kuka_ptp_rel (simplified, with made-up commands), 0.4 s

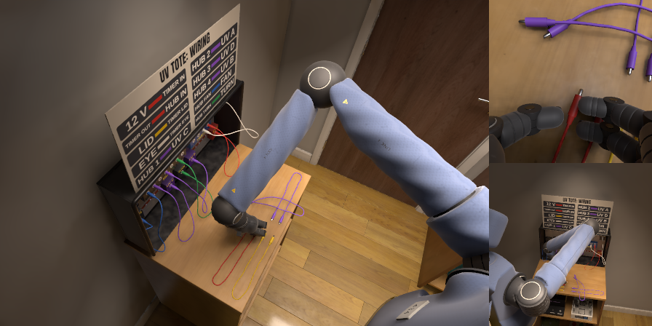R joints 102 7 -132 108 -70 -1 -29, 649 -96 7, 6 -38 -92, -82 -55 17, 14, tips 0 -19 158, 15 18 160, -15 18 160. Torso joints 781. Base. Camera 311 341 1132, 41 -45 -79, -68 -73 7

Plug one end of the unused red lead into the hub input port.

GRIP(5.4)
SET_thumb({thumb_x 0.0, thumb_y 5.2, thumb_z 0.0})
SET_index({index_x 0.0, index_y -4.9, index_z -0.1})
SET_middle({middle_x 0.0, middle_y -5.3, middle_z 0.1})
